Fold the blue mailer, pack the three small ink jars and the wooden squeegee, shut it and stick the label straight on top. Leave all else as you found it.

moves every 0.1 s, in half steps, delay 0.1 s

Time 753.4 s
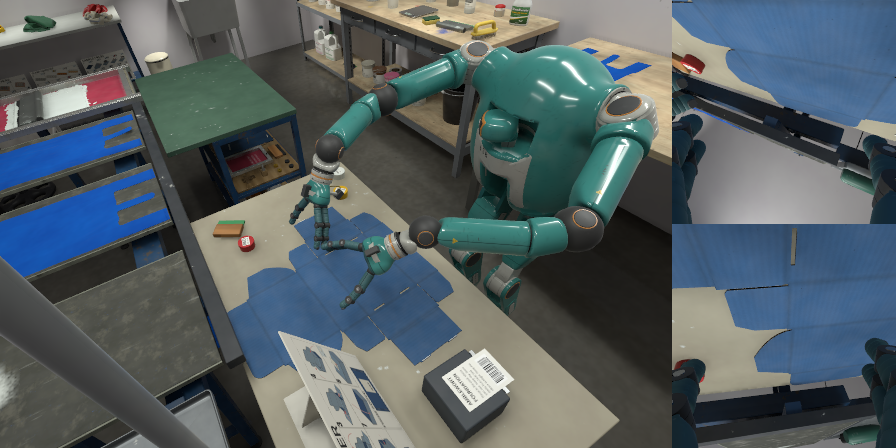C544 R462679429464585462560490420126t500425646i512574647m488574647e522630516 L484678386418558494529531409126t500575645i512426647m488426647e605641383

L535512457495486460500e486452498
L538506463496488464500e488452498
L536498467496490468500e490460501
L533496474499492474500e492468503
L528496480499494478500e494474503
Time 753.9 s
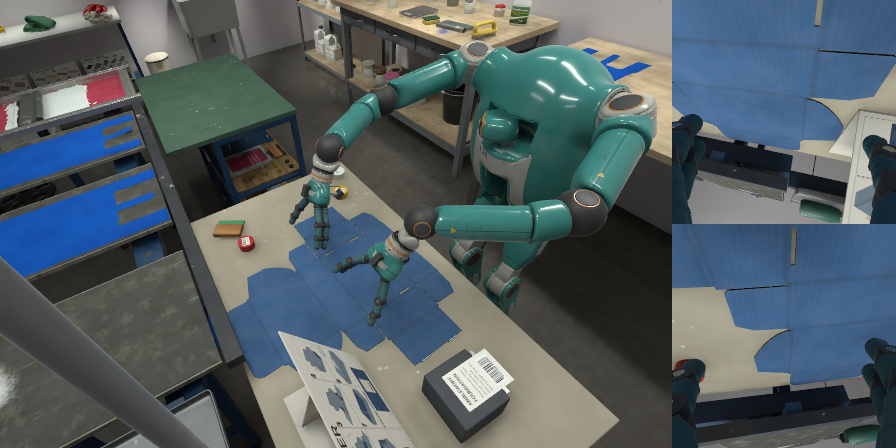C544 R462679429464585462560490420126t500425646i512574647m488574647e522630516 L494680376442580484546516412126t500575645i512426647m488426647e603630382

L522496485498496482500e494480501
L517498490499496488500e496486500
L511496495501498492500
L506496497
hold
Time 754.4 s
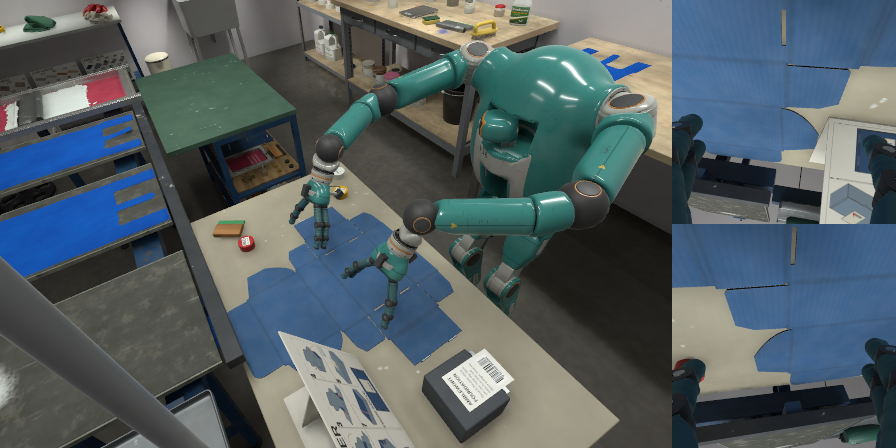C544 R462679429464585462560490420126t500425646i512574647m488574647e522630516 L499679373451585482549511413126t500575645i512426647m488426647e602627382

hold
hold
R500504500 L500504500
R500528500 L502528500498498500500
R500558500 L502556500
R500572500500498500500 L502570500500498500500
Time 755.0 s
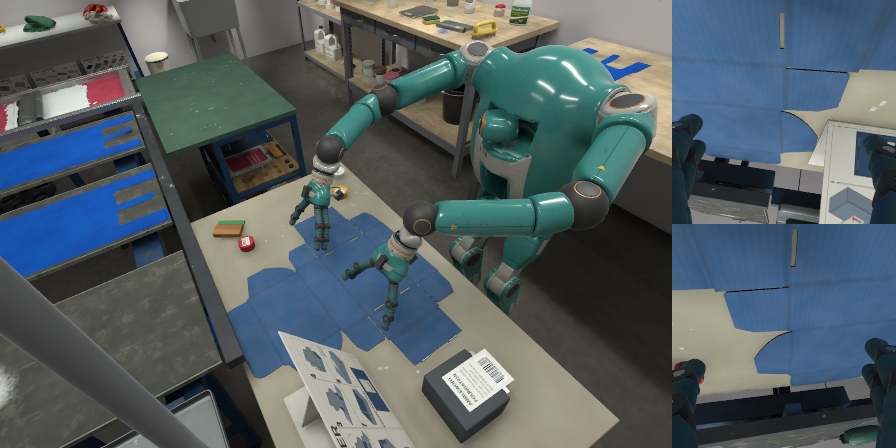C544 R462683429464585462560490420126t500425646i512574647m488574647e523634516 L499684373451585481550510414126t500575645i512426647m488426647e602630383

R500568500500498500500 L502568500
R500560500 L502560502
R500548500 L502550502
R500528500 L500526500
L500508500500498500500
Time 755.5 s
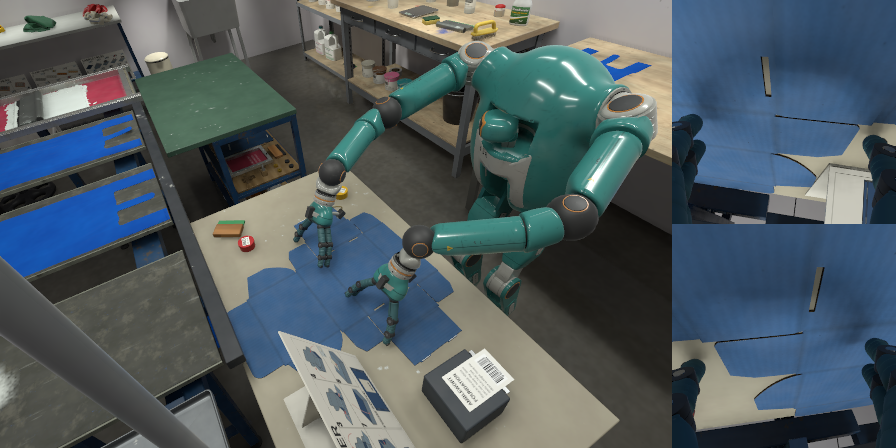C544 R462699429464585461561490421126t500424645i512574647m488574647e525641513 L500699373451585481550510414126t500576645i512426647m488426647e602638385

hold
hold
hold
hold
L498506498
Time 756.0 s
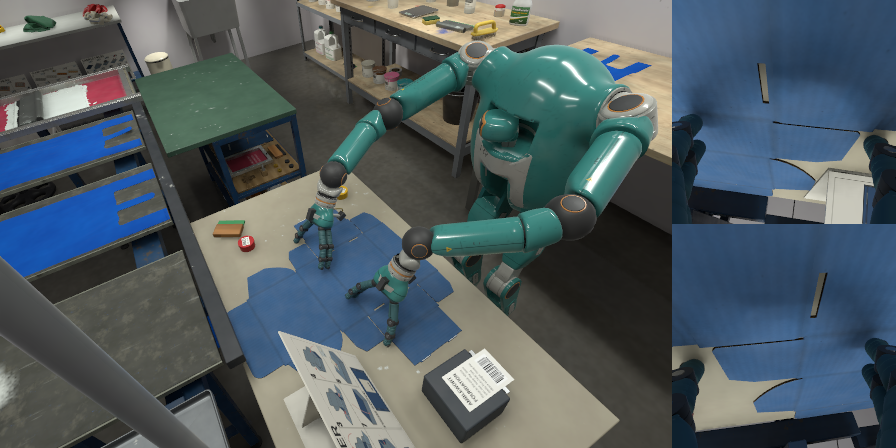C544 R462699429463585462561491421126t500424645i512574647m488574647e525641513 L500700373451585480551509414126t500576645i512426647m488426647e602638385

Rt500501501
L500504498t500498501
L500504498502500502500
R498506502
Rt500502500
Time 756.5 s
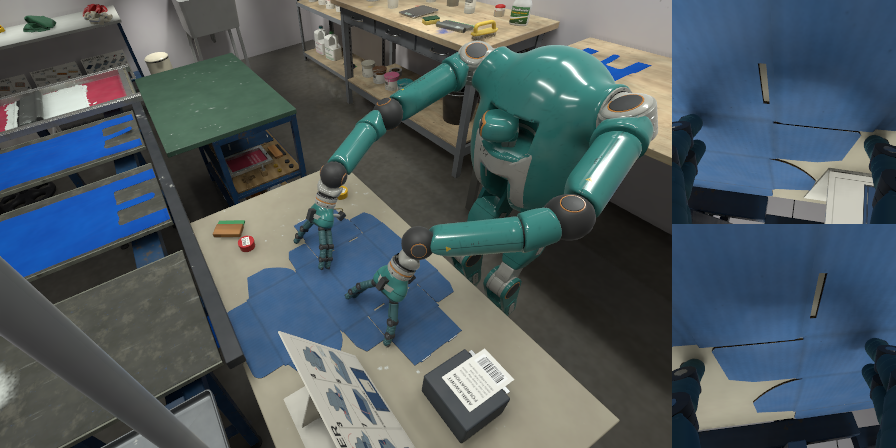C544 R462699429463585462561491421126t500424646i512574647m488574647e525641513 L500700373451585480551509414126t500576645i512426647m488426647e601638385

Lt500498501
hold
L500506498t500497501
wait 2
R512504502500502496500 L502504498504504500500
R525502505499504494500 L504500498504506498500
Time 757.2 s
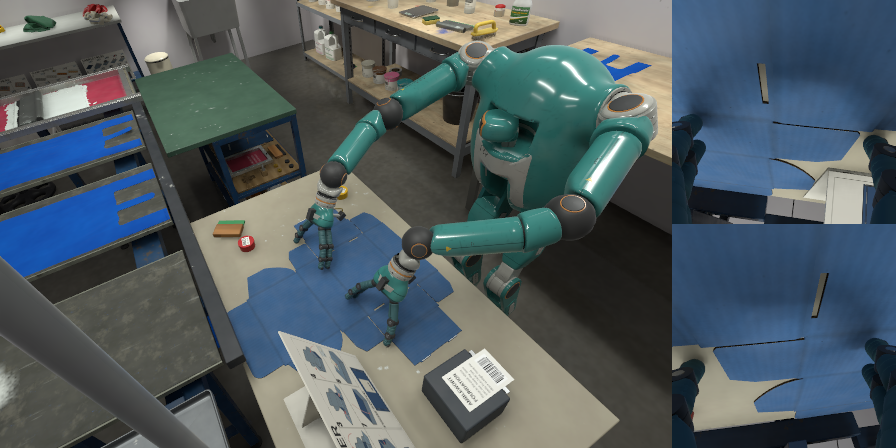C544 R463699429463585462561491421126t500425645i512574647m488574647e525641514 L500700373451585480551509414126t500575645i512426647m488426647e602638385

R531500506499506494500 L510500503506504497500
R533500510501506494500 L518500512506504499500
R538502513501504494500 L522500515506506497500
R540502515501504494500 L524502517505506495500
R540500517503506492500 L526502517505504495500
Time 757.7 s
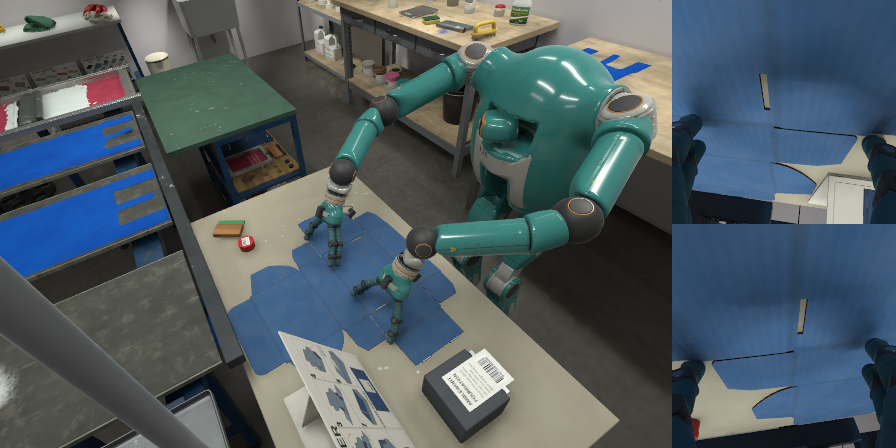C544 R470699431465587465557490419126t500425645i512574647m488574647e522642520 L503699375453587484547509412126t500574646i512426647m488426647e604637382

R543500519503504492500 L531500518505504495500
R545500519503502492500 L536500518505504493500
R545502521503502490500t500502501 L541500521507502493500t500499501
R547502522503502490500 L543500521507502491500
R547502522505500489500 L545502523505502491500t500499500
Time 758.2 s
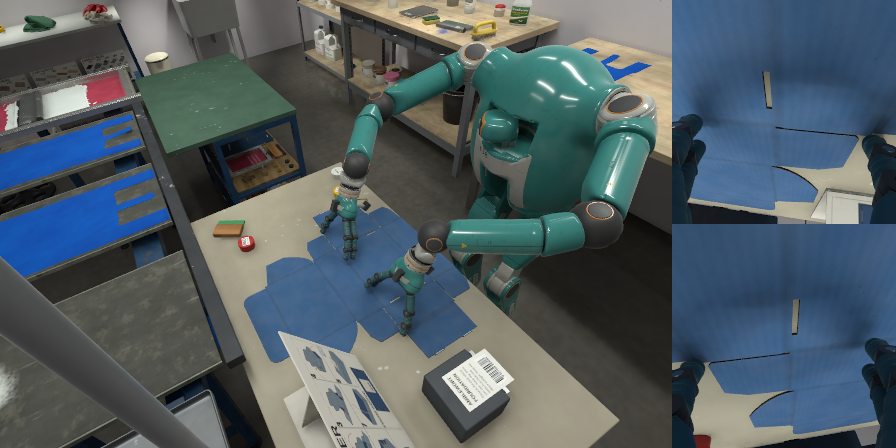C544 R482699437469590469554489416126t500425645i512574647m488574647e520642528 L512699381457590489545511411126t500575646i512426647m488426647e611636377

R547502522505500489500 L545502525505500491500
R547502522503500490500 L547500522507498491500
R547502520503500490500e497496521 L545500521507500493500e524488483
R544502517505500491500 L543500519505500493500
R542502513503500492500 L540500515505500491500
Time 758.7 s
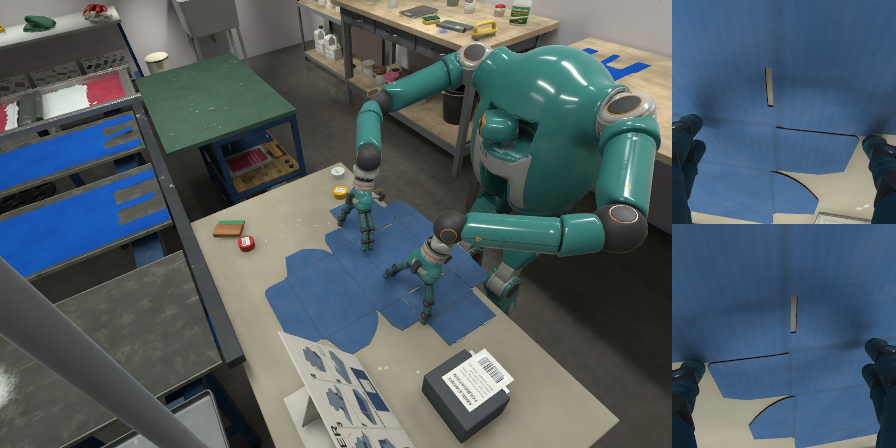C544 R495698444477593472553488416126t500425645i512574647m488574647e519642535 L525699387464593494545512411126t500575645i512426647m488426647e618635373

R540502511503500492500 L539502509505500491500
R535502510503500492500 L535502508505500493500
R529502508501500492500t500501501 L529502508505500495500
R523502507501500494500 L523500507503500496500t500500501
R521502503501500496500 L519500506
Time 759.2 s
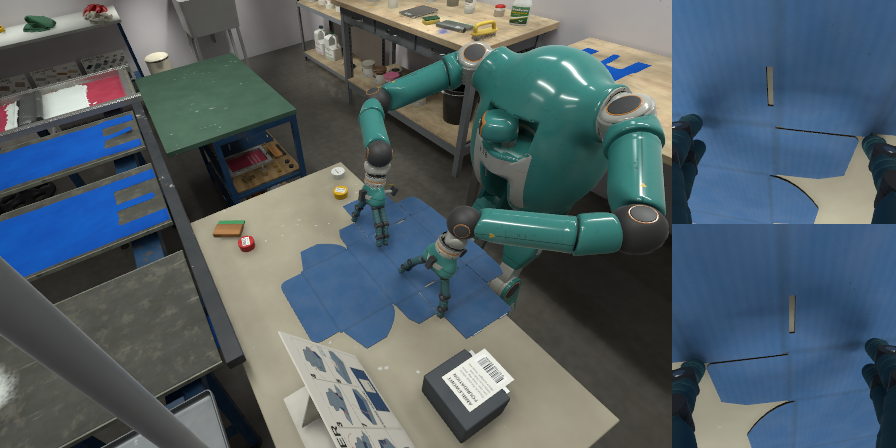C544 R506698447483595476552488416126t500425646i512574647m488574647e519643537 L536699391470595498545513412126t500574645i512426647m488426647e624633369

R514502502t500502501 L513502504502500498500
R508502501 L508502501
R502502500500500498500 L504502501t500499500
hold
L500502500
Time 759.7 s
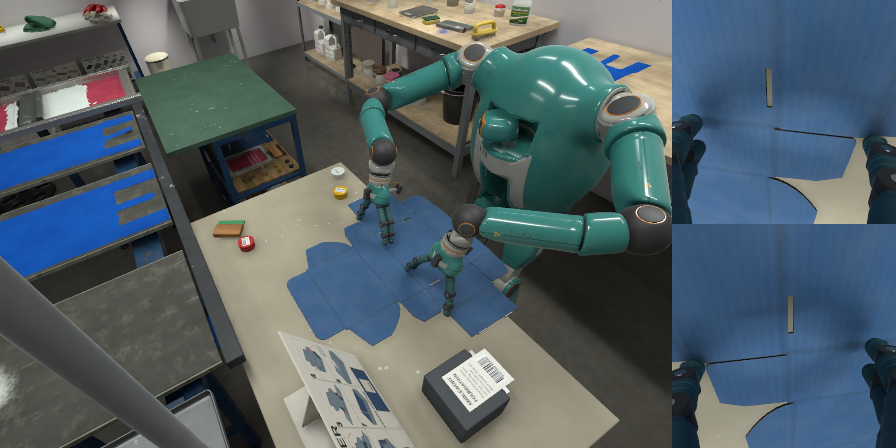C544 R509698448484596477552488415126t500424646i512574647m488574647e519643537 L539699391471596498546512412126t500575646i512426647m488426647e626633369

hold
R500498500i500496500m500496500
R496472499t500501500i500488500m500488500 Lt500499500
R494448501498504498500 L500496500
R507450509498514498500i500489499m500489499 L498470496
R525468523498526496500i500489500m500489500 L496444497
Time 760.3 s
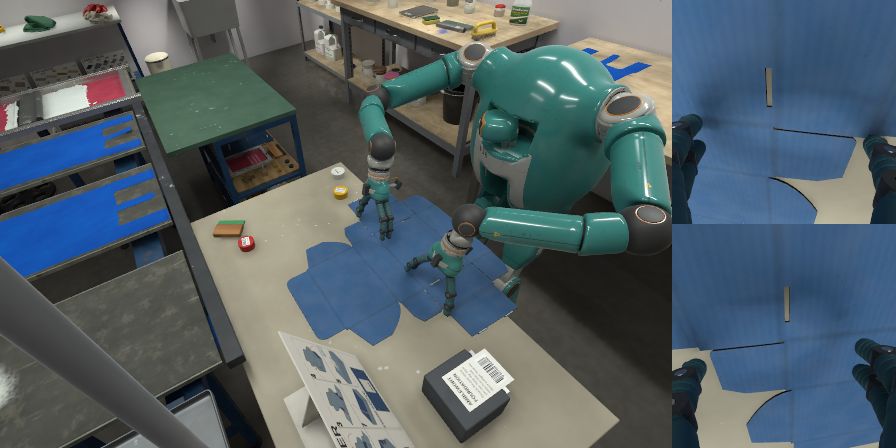C544 R509691448485596476550487414120t500426646i512562647m488562647e518639538 L539698391472596499546512412126t500575645i512426647m488426647e626631369

R545484537498540496500t500499500i500489500m500489500 L497448523499498494500
R560494547497550494500i500488500m500488500 L499470557498498486500t500501500
R567498550497554494500i500489500m500489500 L499484589497498478500
R565496550497556494500i500488500m500488500 L501490605497498474500
R565496550497558492500i500488500m500488500 L502494595497498478500e429490543
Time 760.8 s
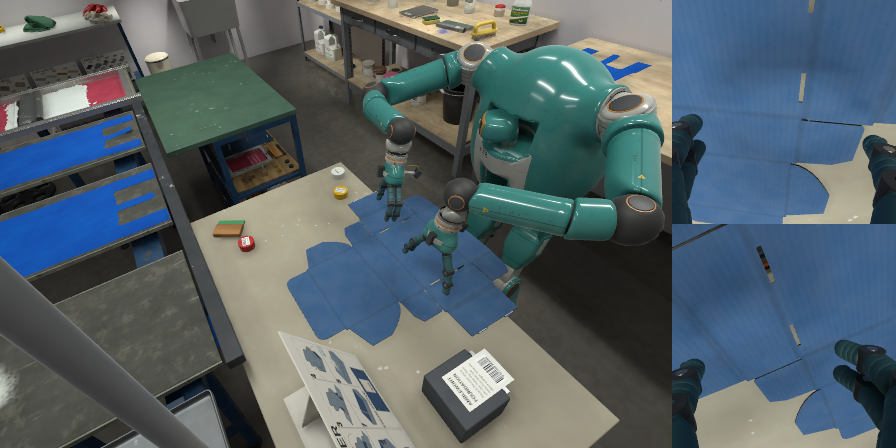C544 R521687458480596480514483403106t500425646i512548647m488548647e518641543 L539688402480598497548507412126t500575645i512426647m488426647e617628372

R566496546497558492500i500488500m500488500e502510504 L501496570498498484500
R569500536495556493500t500504501i500499500m500499500e499494494 L501498536
R569500524493556493500t500515503i500494499m500494499e496482484 L501498512
R570504509491556491500t500507500i500495500m500495500e494474470
R571504501489556491500t500510498i500495500m500495500e497478460
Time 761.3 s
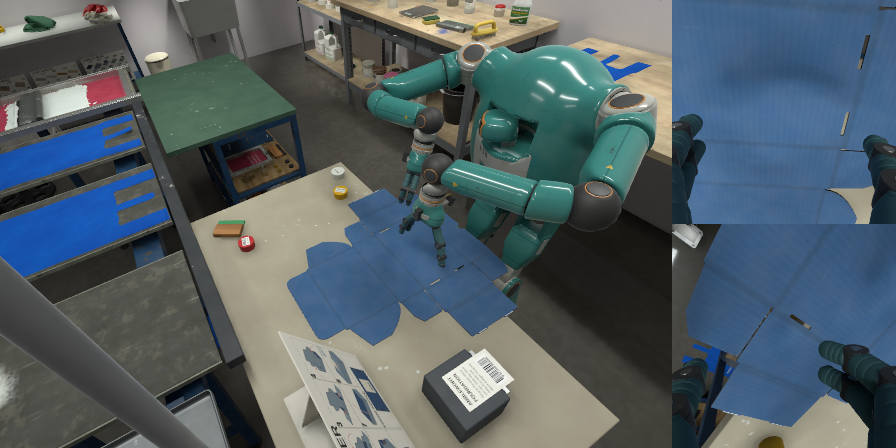C544 R541686470476596487456477413085t500433648i512535646m488535646e518640542 L539687418492600496549500413126t500575645i512426647m488426647e606626380

R570506499487556492500t500513497i500497500m500497500e500478452
R570506499487554492500t500518499e501474447 L498502498500500498500
R562504498489548493500t500518499e504482451
R550502498491540495500t500516500e507484457 L500500500
R528502500496524497500t500513500e503486475
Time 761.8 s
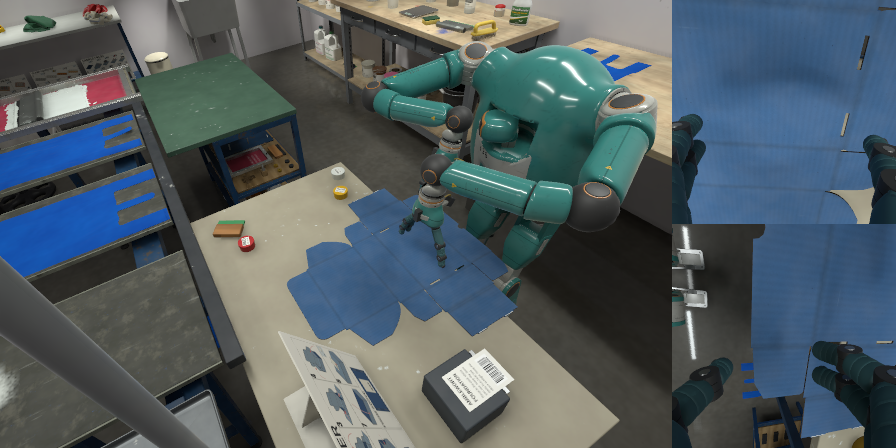C544 R560687470476596487420473447060t500454645i512531646m488531646e519634528 L539687418493600496549499413126t500575645i512426647m488426647e605626380

R510502501t500512500
R500500500500502498500t500507499i500493499m500493499
Rt500516496i500486497m500486497
R500504498t500503500i500498500m500498500 L500504500
R503522496498498502500i500505501m500505501 L502528500
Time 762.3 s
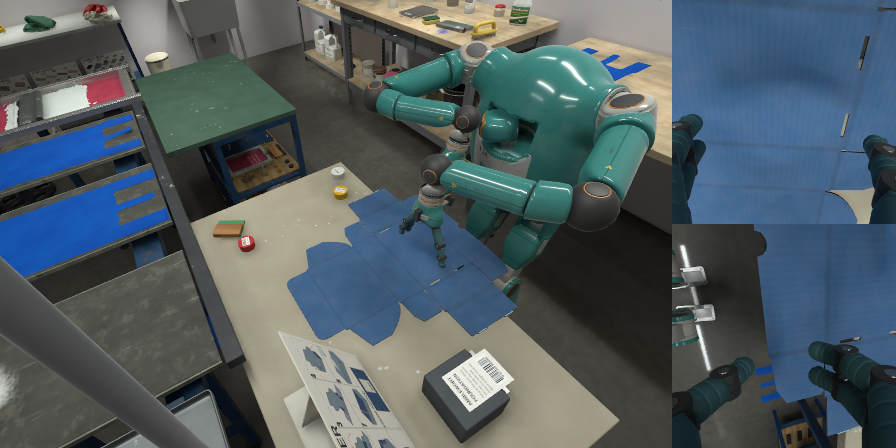C544 R562688470477596487416473453033t500472644i512523645m488523645e519634527 L539687418493600496549499413126t500575645i512426647m488426647e605626380

R503540492495498507500t500495502 L502552500
R503548494495500509500 L500556500
R502548498495500509500 L500548500
R502544498495500509500 L500528500
R502540500495500509500
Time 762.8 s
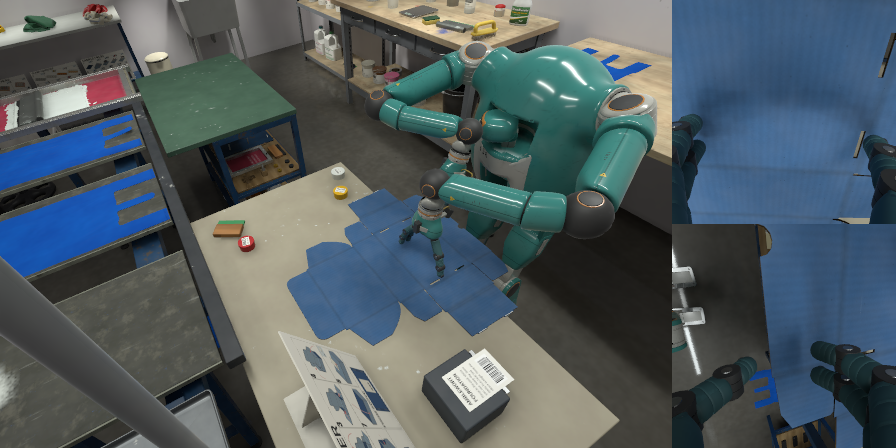C544 R562697469471594484418467454044t500469645i512530646m488530646e520640526 L539698418493600496549499413126t500575645i512426647m488426647e605632380

R500524500
hold
R500500500
hold
L500502500
L500506500
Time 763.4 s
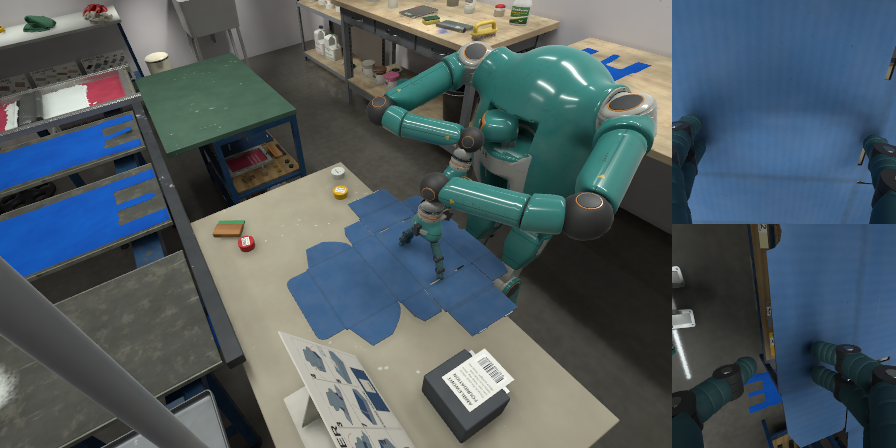C544 R563703469468593482419463455044t500469645i512530646m488530646e522644525 L539699418493600496549499413126t500575645i512426647m488426647e605633381

L500512500
L500514500
L500516500
L502520500
L502524500t500499500
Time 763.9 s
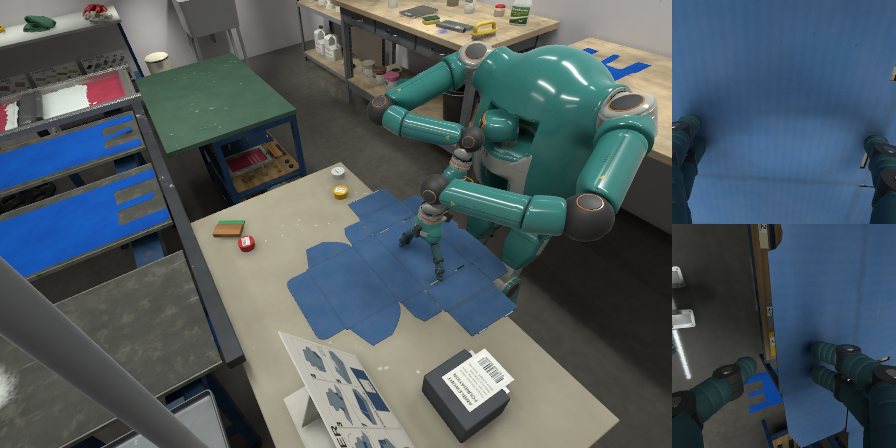C544 R563703469468593482419463455044t500469645i512530646m488530646e522644525 L539701418492600497549501413126t500576645i512426646m488426647e606634380

L502528500
L502530500t500498501
hold
Lt500497502i500501501
Lt500496502
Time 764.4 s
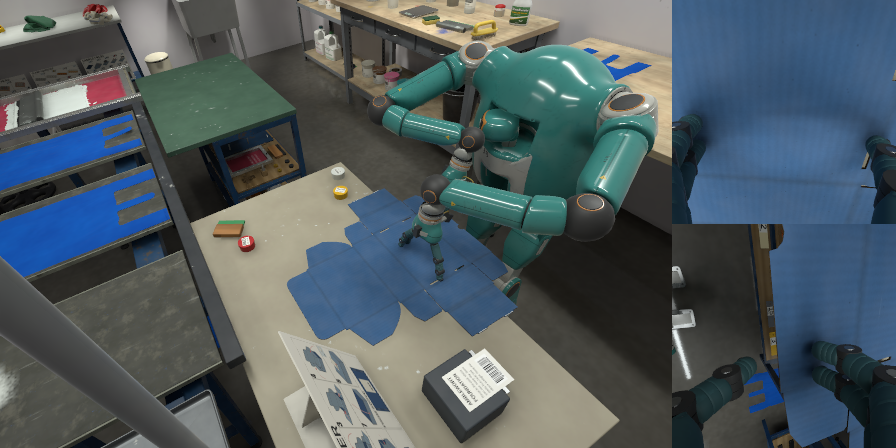C544 R563703469468593482419463455045t500469645i512531646m488531647e522644526 L539701418492600497549501413126t500577645i512426646m488426647e606634380

hold
R494500497
R478500489498500502500 Lt500495501
R463496480497500504500e493482507 L502532500
R467488482 L502530500t500495502
R476478489 Lt500494502
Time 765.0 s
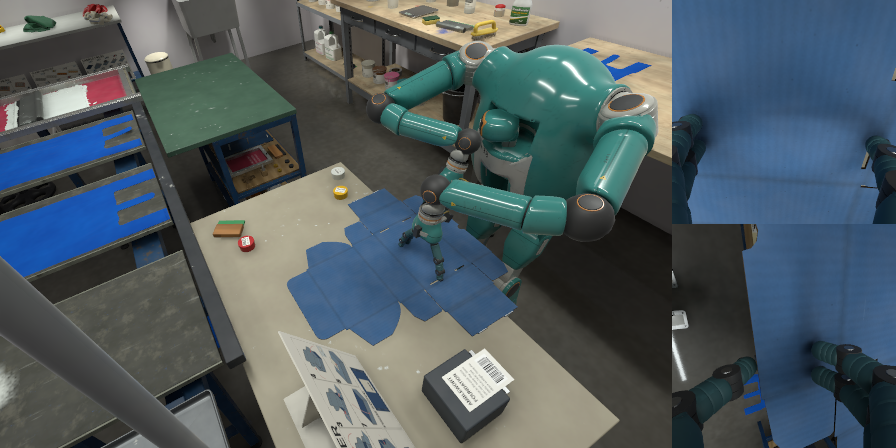C544 R559702466466592480420461455045t500469645i512530646m488530646e521643526 L539701418492600497549501413126t500577644i512426647m488426647e606634380

R479462491501500496500 Lt500494503
R476448487505500491500 Lt500494503
R467446482508500485500t500506499 Lt500493503
R457448475510500481500t500508499
R446456469508500481500t500510499 Lt500493503
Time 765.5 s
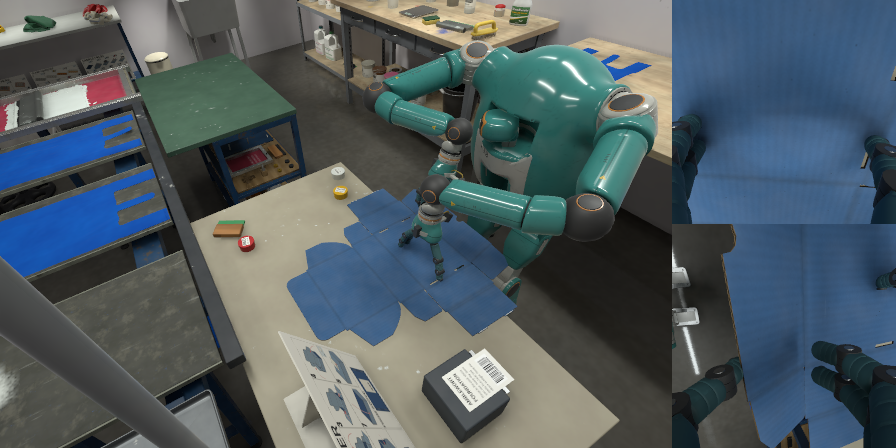C544 R552690463476596487416473452051t500462646i512530646m488530646e518633530 L539701418492600496550501413126t500576645i512425646m488426647e606634380

R439466463506502483500t500511498
R435480464505502489500t500511498 L504532501
R435492466503500494500t500510498 Lt500493503i500503501
R442506469t500509499e499494494
R448518472t500508499e501498492
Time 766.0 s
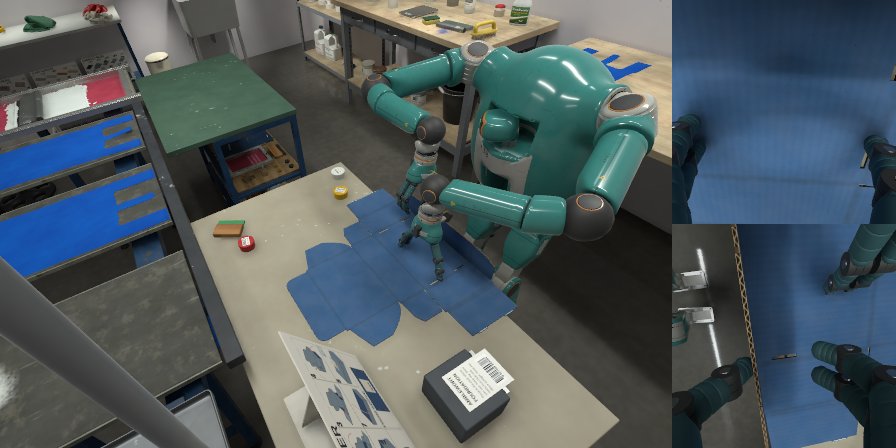C544 R539686455486599492414483452045t500468645i512530646m488530646e518629530 L539701418492600496550501413126t500576645i512425646m488426647e606634381

R455524475 Lt500492503
R463526480
R472524485 Li500504502
R476522489t500505499
R481520492t500506500
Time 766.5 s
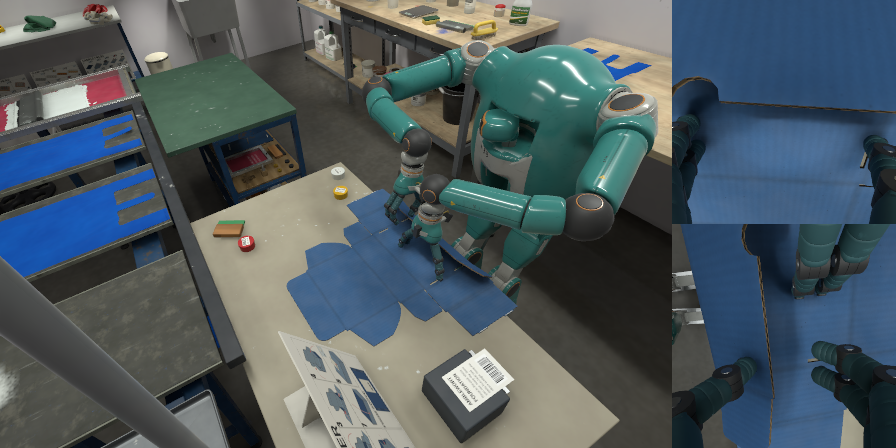C544 R531691451486599492414484451045t500468645i512530646m488530646e518630528 L539701418492600496550500413126t500576645i512425646m488426647e606634381

L502534502i500505502
hold
Rt500509500
R492514497t500504500i500505500m500506500 Lt500491503i500506502
R502498504t500495501i500513500m500513500
R518480512t500493500i500512500m500512500 Li500506503
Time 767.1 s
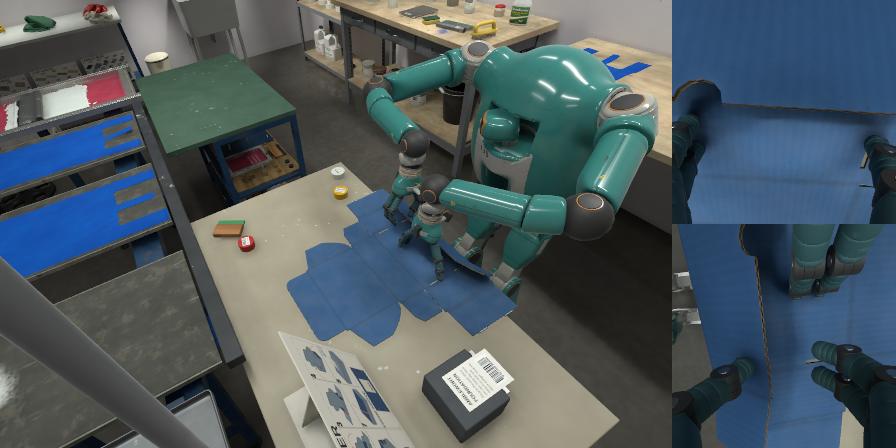C544 R531691451487599492414485451048t500467645i512532646m488533646e518630528 L539701418492600496550501413126t500576645i512425646m488426647e606634381

R534468518t500490500
R543466523t500491500 Lt500490503
R533472522t500493500
R519476520 Li500507503
R509468527
